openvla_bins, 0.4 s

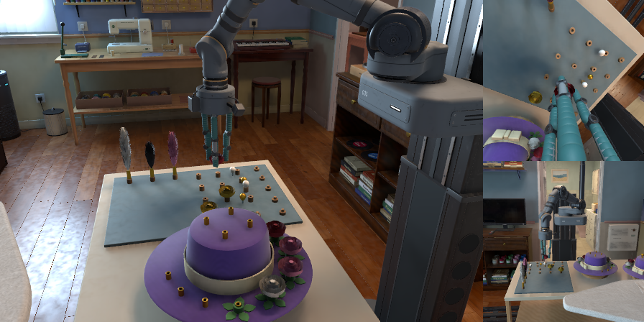R -69 -9 1115, -1 91 41, 7 -41 91, 37. Camera 1336, 0 -91 -41

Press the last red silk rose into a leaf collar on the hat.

138 143 46 127 112 121 58
